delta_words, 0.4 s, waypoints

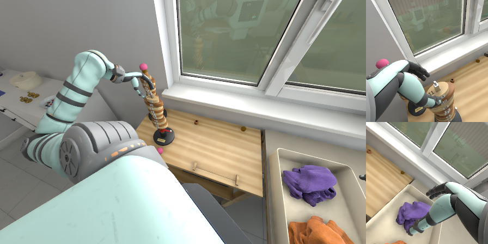R 467 374 48, -19 98 8, 35 0 94, 77, tips 12 -5 105, 18 84 105, 4 84 105. L -168 322 438, 44 88 -18, -37 0 -93, 51, tips 12 -8 104, 18 -71 105, 3 -71 105. Base. Head 51 49. Camera 678, -3 78 63, 100 4 0

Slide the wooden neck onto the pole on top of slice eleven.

R away 1t500500500i500501500m500500500 L left 2 up 39 away 8 tipaway 6 cw 19 tipleft 9 open 1t500501500i500500500m500500500 B500500500
